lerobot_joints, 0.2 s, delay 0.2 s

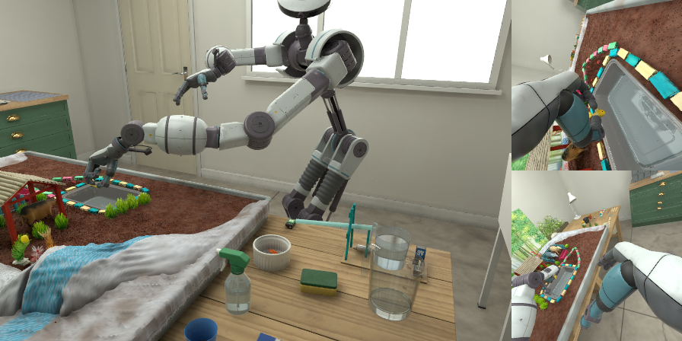R joints 105 55 -85 140 -146 79 -31, 627 -65 1108, 40 65 -64, 77 -62 -16, 119, tips 21 -14 152, 30 130 154, 6 130 155. L joints 79 17 -39 51 35 -45 -41, 1051 219 854, 44 38 -81, -67 74 -1, 7, tips 24 -37 133, 27 -75 135, 9 -55 84. Torso joints 476. Camera 936 1583 1381, -33 -88 -35, -94 35 0
{"right_j1.pos": 104.8, "right_j2.pos": 54.9, "right_j3.pos": -85.1, "right_j4.pos": 139.9, "right_j5.pos": -145.7, "right_j6.pos": 78.8, "right_j7.pos": -31.1, "right_grip.pos": 100, "right_thumb_x.pos": 21.3, "right_thumb_y.pos": -13.6, "right_thumb_z.pos": 151.9, "right_index_x.pos": 29.9, "right_index_y.pos": 129.6, "right_index_z.pos": 153.6, "right_middle_x.pos": 5.8, "right_middle_y.pos": 130.2, "right_middle_z.pos": 154.5, "left_j1.pos": 78.8, "left_j2.pos": 17.5, "left_j3.pos": -38.9, "left_j4.pos": 51.2, "left_j5.pos": 34.5, "left_j6.pos": -44.7, "left_j7.pos": -41.2, "left_grip.pos": 6, "left_thumb_x.pos": 24.1, "left_thumb_y.pos": -37.0, "left_thumb_z.pos": 133.3, "left_index_x.pos": 27.1, "left_index_y.pos": -75.0, "left_index_z.pos": 134.9, "left_middle_x.pos": 8.5, "left_middle_y.pos": -54.6, "left_middle_z.pos": 84.3, "t1.pos": 475.8}

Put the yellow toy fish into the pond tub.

{"right_j1.pos": 104.8, "right_j2.pos": 54.9, "right_j3.pos": -85.0, "right_j4.pos": 139.9, "right_j5.pos": -145.7, "right_j6.pos": 78.7, "right_j7.pos": -31.1, "right_grip.pos": 100, "right_thumb_x.pos": 21.2, "right_thumb_y.pos": -13.5, "right_thumb_z.pos": 151.9, "right_index_x.pos": 30.0, "right_index_y.pos": 129.5, "right_index_z.pos": 153.6, "right_middle_x.pos": 5.7, "right_middle_y.pos": 130.2, "right_middle_z.pos": 154.5, "left_j1.pos": 77.0, "left_j2.pos": 15.3, "left_j3.pos": -39.1, "left_j4.pos": 44.4, "left_j5.pos": 35.0, "left_j6.pos": -37.3, "left_j7.pos": -44.1, "left_grip.pos": 0, "left_thumb_x.pos": 24.5, "left_thumb_y.pos": -40.8, "left_thumb_z.pos": 131.4, "left_index_x.pos": 27.5, "left_index_y.pos": -72.8, "left_index_z.pos": 133.9, "left_middle_x.pos": 8.5, "left_middle_y.pos": -54.6, "left_middle_z.pos": 84.6, "t1.pos": 475.8}
